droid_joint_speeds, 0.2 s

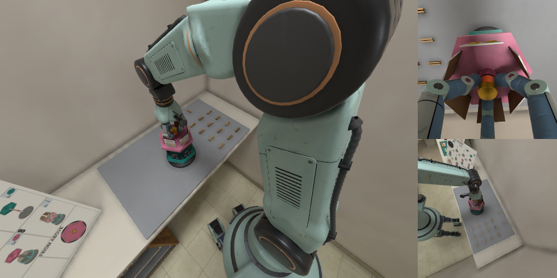R joints -18 10 101 -3 61 -58, 427 133 1057, 0 0 -100, 23 97 0, 23, tips 0 -19 146, 17 10 146, -17 10 145. Torso joints 259. Base. Camera 38 176 1498, 52 -27 -81, -46 -89 0

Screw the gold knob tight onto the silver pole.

[0.00, -0.01, 0.01, 0.00, 0.00, 2.15, 0.95, 0.000, 0.000, 0.000, 0.000, 0.000, 0.000, 0.000, 0.000, 0.000, 0.000, 0.000, 0.000, 0.00]
